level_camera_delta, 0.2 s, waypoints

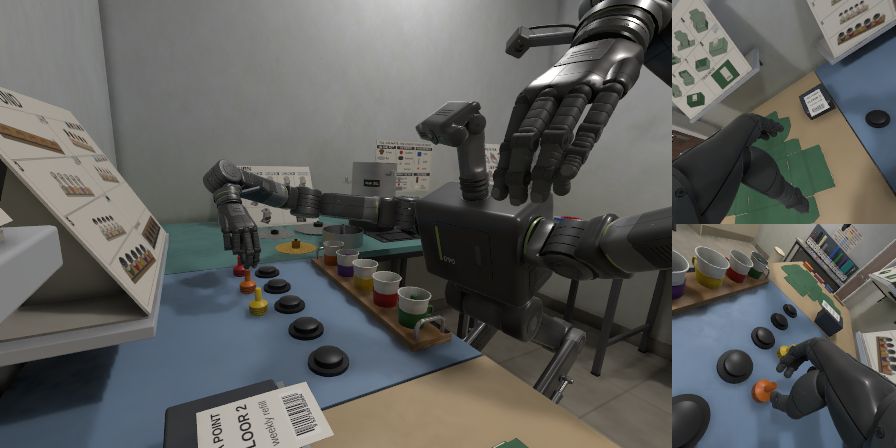R -202 251 707, 5 100 -7, 57 -8 -82, 28, tips 15 25 124, 24 68 125, 6 68 125, -10 40 66, -21 39 60. L 202 24 314, -1 100 0, 82 0 57, 96, tips 15 12 123, 21 -106 124, 4 -106 125, -13 -107 122, -28 -104 102. Base. Camera 327, 1 21 98, 100 -3 0

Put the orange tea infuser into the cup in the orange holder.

R500515499500501500491t500505500i500496500m500495500r499500500l499500499 L500500500500500500500 B500500500
